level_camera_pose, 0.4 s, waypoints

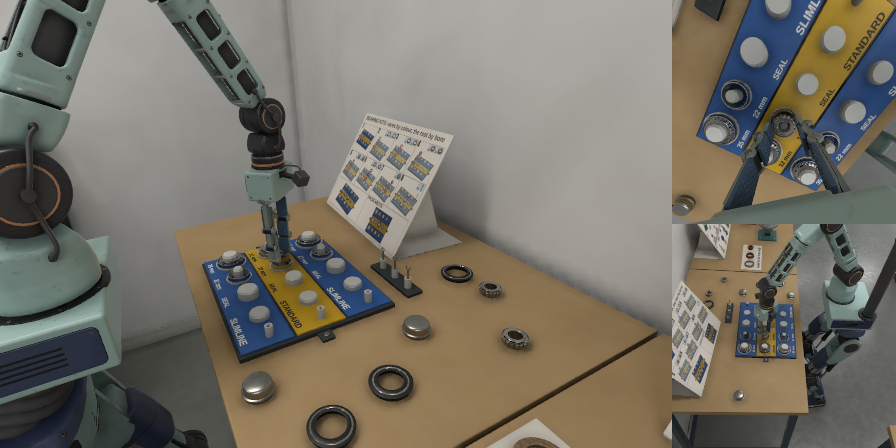R -146 388 770, 0 100 0, -32 0 -95, 39. Base. Camera 435, -2 40 91, 100 6 0
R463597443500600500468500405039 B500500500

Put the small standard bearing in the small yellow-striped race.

R463600443500600500468500405029
